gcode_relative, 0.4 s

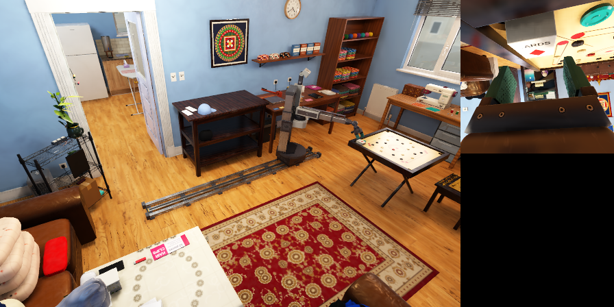R 825 -220 201, 54 -44 -72, 62 78 -1, 74. Base. Camera 351 -3327 1664, -32 78 -54, 92 38 0

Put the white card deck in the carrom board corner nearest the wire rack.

G91 G1 X0.0 Y-0.1 Z37.1 A0.5 B0.7 C0.0 S73.8
